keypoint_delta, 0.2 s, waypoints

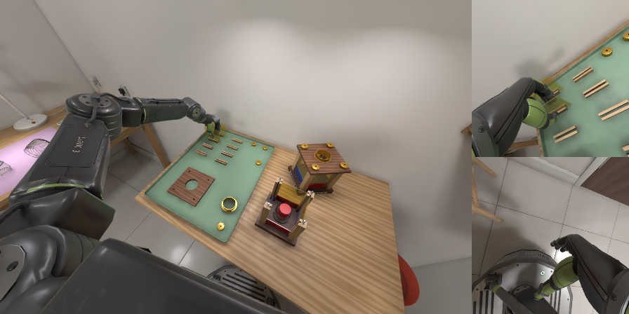R 268 978 -258, -37 77 52, 52 64 -57, 96, tips 15 -12 123, 21 106 124, 4 106 125, -13 107 122, -28 104 102. L -111 514 621, 0 100 -1, -46 0 -89, 20, tips 15 -29 124, 24 -64 126, 7 -65 125, -10 -40 65, -21 -39 59. Base. Head 19 48. Camera 1423, 0 74 67, 100 0 0

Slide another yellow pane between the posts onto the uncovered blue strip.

R500500500i500500500r500500500 L500502500502500504496500493t500495500i500506500m500505500r500500501l500500499 B500500500
